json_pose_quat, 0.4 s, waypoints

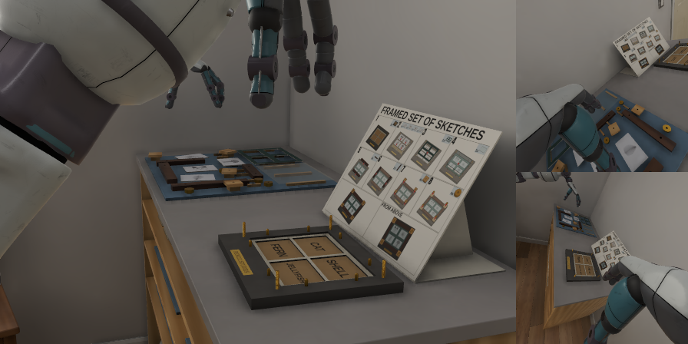R 438 -569 380, 0 0 -100, 71 71 0, 119, tips 21 -14 152, 30 130 154, 6 130 155. L 650 497 233, -1 -11 -99, -89 45 -4, 119, tips 21 14 152, 30 -130 154, 6 -130 154. Base. Camera 191 -1079 427, 38 89 -24, 92 -39 0
{"right": {"position": [0.438, -0.569, 0.380], "rotation": [0.000, -0.382, -0.924, -0.002], "gripper": 0.119, "thumb": [0.021, -0.014, 0.152], "index": [0.030, 0.130, 0.154], "middle": [0.006, 0.130, 0.155]}, "left": {"position": [0.650, 0.497, 0.233], "rotation": [0.033, 0.523, -0.850, 0.046], "gripper": 0.119, "thumb": [0.021, 0.014, 0.152], "index": [0.030, -0.130, 0.154], "middle": [0.006, -0.130, 0.154]}, "base": [0.000, 0.000, 0.000]}

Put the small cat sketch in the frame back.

{"left": {"position": [0.682, 0.539, 0.220], "rotation": [0.013, 0.524, -0.852, 0.015]}}
